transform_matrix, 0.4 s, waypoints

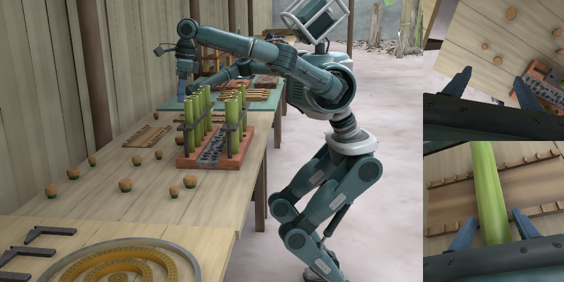R 510 -526 781, -20 -64 -74, -95 30 0, 66. L 585 379 1075, 18 -1 -98, 3 -100 2, 77. Base. Camera 546 1765 1350, -4 -95 -30, -100 5 -5
right matrix: -0.220 -0.955 -0.199 0.510 -0.712 0.297 -0.637 -0.526 0.667 0.002 -0.745 0.781; gripper: 0.066
left matrix: 0.984 0.026 0.176 0.585 0.029 -0.999 -0.015 0.379 0.176 0.020 -0.984 1.075; gripper: 0.077
base: 0.000 0.000 0.000

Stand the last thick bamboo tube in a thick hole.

right matrix: -0.219 -0.955 -0.201 0.510 -0.711 0.297 -0.637 -0.526 0.668 0.003 -0.744 0.781; gripper: 0.013
left matrix: 0.984 0.016 0.178 0.586 0.019 -1.000 -0.015 0.379 0.178 0.018 -0.984 1.075
